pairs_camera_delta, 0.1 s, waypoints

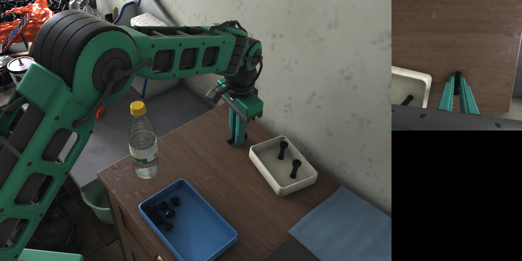R 112 20 993, 4 70 72, -50 -60 62, 13. Camera 720, 0 -72 -70

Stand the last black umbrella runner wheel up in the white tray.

position x=-9 y=-7 z=-14 rotation rx=+0.0 ry=+3.3 rz=+3.0 grip=-13
